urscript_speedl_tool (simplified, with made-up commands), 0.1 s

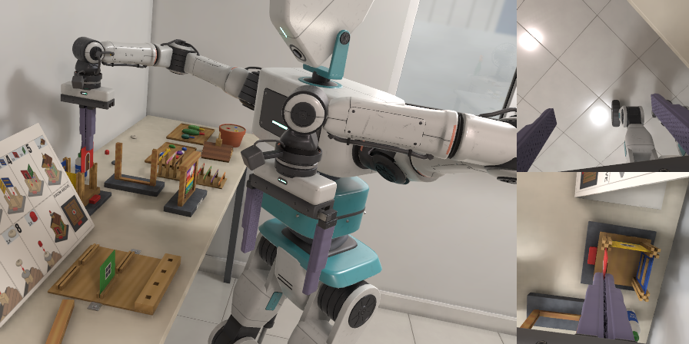R -404 495 1267, 0 100 1, -99 0 13, 1. L 94 421 671, 0 100 0, -70 1 71, 128. Base. Camera 675, 5 37 93, 99 -15 0

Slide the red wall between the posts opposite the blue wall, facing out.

right: speedl(in_tool([0.000, 0.000, 0.066, 0.00, 0.00, 0.00]), a=5)
right: rq_move(255)
left: speedl(in_tool([0.000, 0.000, 0.000, 0.00, 0.00, 0.00]), a=5)
left: rq_move(0)
set_base([0.000, 0.000, 0.00])
